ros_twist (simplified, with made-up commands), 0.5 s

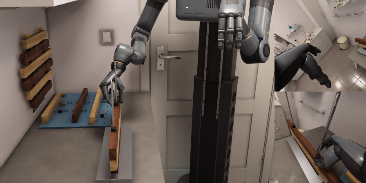R 507 -212 183, 14 38 -91, 90 -44 -5, 17, tips 16 23 124, 25 69 125, 6 44 74, -13 40 66. L 509 216 464, 0 0 -100, -94 -33 0, 96, tips 17 13 122, 29 -106 123, 6 -107 125, -18 -107 121. Camera 1424 490 627, -79 -51 -33, -54 84 -2

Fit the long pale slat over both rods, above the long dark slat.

right_twist: {linear: {x: -0.004, y: -0.021, z: 0.058}, angular: {x: 0.00, y: 0.00, z: 0.00}}
right_gripper: {position: 0.017}
right_thumb: {thumb_x: 0.002, thumb_y: 0.001, thumb_z: 0.000}
right_index: {index_x: 0.000, index_y: 0.000, index_z: 0.000}
right_middle: {middle_x: 0.000, middle_y: 0.000, middle_z: 0.002}
right_ring: {ring_x: 0.000, ring_y: 0.000, ring_z: 0.000}
left_twist: {linear: {x: 0.000, y: 0.000, z: 0.000}, angular: {x: 0.00, y: 0.00, z: 0.00}}
left_gripper: {position: 0.096}
left_thumb: {thumb_x: 0.000, thumb_y: 0.000, thumb_z: 0.000}
left_index: {index_x: 0.000, index_y: 0.000, index_z: 0.000}
left_middle: {middle_x: 0.000, middle_y: 0.000, middle_z: 0.000}
left_ring: {ring_x: 0.000, ring_y: 0.000, ring_z: 0.000}
